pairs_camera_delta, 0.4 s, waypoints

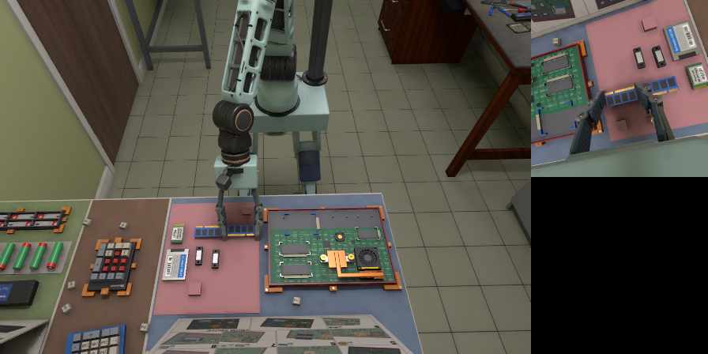R -62 124 865, 2 89 45, -100 2 1, 67. Base. Camera 1648, -2 -60 -80

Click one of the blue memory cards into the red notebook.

position x=+2 y=-9 z=-15 rotation rx=+0.0 ry=-0.2 rz=-0.4 grip=-8 | base forward=+0 left=+0 turn_left=+0.0
